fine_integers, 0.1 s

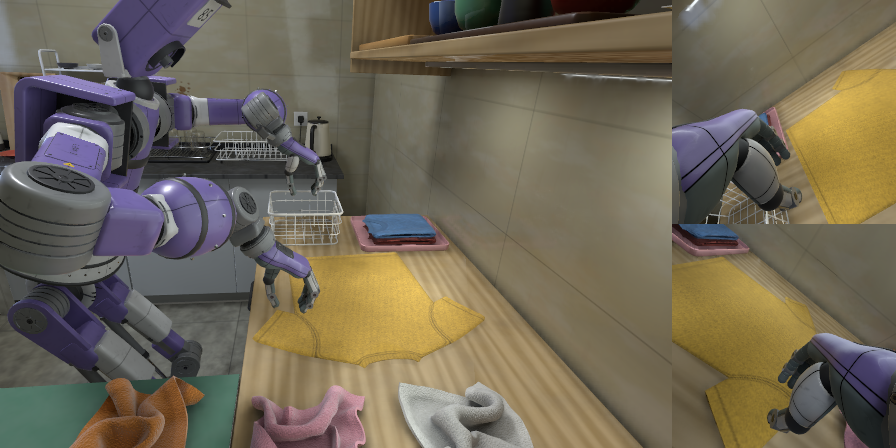R 393 -247 86, -5 0 -100, 100 5 -5, 36, tips 15 22 124, 21 73 125, 4 74 125, -12 74 122. L 446 59 219, 0 0 -100, -100 -3 0, 39, tips 15 -19 125, 21 -73 126, 4 -72 125, -12 -73 122. Base. Camera 375 -909 528, 15 91 -38, 99 -15 4
39308,-24700,8554,-21457,-22511,537,3642,1512,2203,12401,2096,7298,12511,405,7392,12485,-1242,7368,12173,44601,5857,21875,-22497,21867,-6,3856,1528,-1898,12453,2088,-7267,12561,414,-7241,12533,-1239,-7333,12167,0,0,0

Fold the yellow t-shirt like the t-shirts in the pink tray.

38305,-24736,7253,-21472,-22530,348,2238,1612,3503,12101,2096,6398,12311,405,6792,12385,-1243,7170,12174,43696,5892,17275,-22592,21768,-6,2413,1628,-3198,12153,2088,-6367,12361,414,-6841,12433,-1239,-7156,12168,-7,24,0
